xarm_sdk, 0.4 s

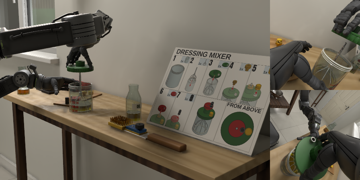R 532 -52 180, 1 0 -100, -34 94 0, 81, tips 13 -16 101, 18 94 102, 4 94 103, -10 91 102, -24 86 87. L 522 12 81, 21 -90 -37, -98 -17 -12, 81, tips 13 25 95, 18 -103 96, 3 -104 97, -11 -104 93, -24 -100 75. Base. Camera -256 -1255 394, 65 73 -21, 74 -67 1
right.set_servo_cartesian([531.7, -52.1, 180.3, -179.9, 0.3, -159.9])
right.set_gripper_position(850)
right.move_thumb(12.8, -16.5, 100.8)
right.move_index(17.8, 93.7, 102.1)
right.move_middle(3.6, 93.8, 103.2)
right.move_ring(-9.8, 90.9, 102.3)
right.move_little(-23.8, 86.2, 86.7)
left.set_servo_cartesian([522.4, 12.0, 81.1, -161.6, -66.9, -97.0])
left.set_gripper_position(850)
left.move_thumb(12.9, 24.8, 94.5)
left.move_index(17.8, -103.4, 95.7)
left.move_middle(3.2, -103.8, 96.7)
left.move_ring(-10.6, -104.4, 93.4)
left.move_little(-24.2, -100.2, 75.4)
base.move(0.0, 0.0, 0.0)

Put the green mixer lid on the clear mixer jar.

right.set_servo_cartesian([531.7, -52.6, 180.5, -179.9, 0.4, -159.9])
right.move_thumb(8.7, -0.4, 103.9)
right.move_index(15.3, 76.6, 106.3)
right.move_middle(4.9, 83.9, 104.3)
right.move_ring(-8.3, 80.7, 104.8)
left.set_servo_cartesian([533.1, -36.5, 61.7, -162.2, -67.2, -96.4])
left.move_middle(3.9, -103.9, 96.7)
left.move_ring(-10.6, -105.1, 92.6)
left.move_little(-24.1, -100.2, 75.3)
base.move(0.1, 0.0, 0.0)
